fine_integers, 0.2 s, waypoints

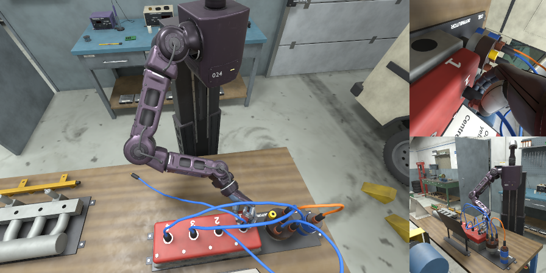R 505 -142 137, 77 -47 -43, 46 88 -12, 14, tips 11 25 104, 18 53 104, 5 51 105, -8 36 47, -19 35 43. Base. Camera 585 -334 803, -56 31 -77, 49 87 -1
50527,-14168,13665,4104,19991,-4313,1425,1070,2484,10391,1843,5288,10441,496,5050,10474,-841,3620,4684,-1867,3509,4254,0,0,0

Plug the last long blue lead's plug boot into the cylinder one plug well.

50499,-14289,13744,4044,20153,-4449,0,2067,7276,6796,1611,2737,9194,306,2475,8780,-848,3626,4664,-1845,3512,4253,0,-4,0
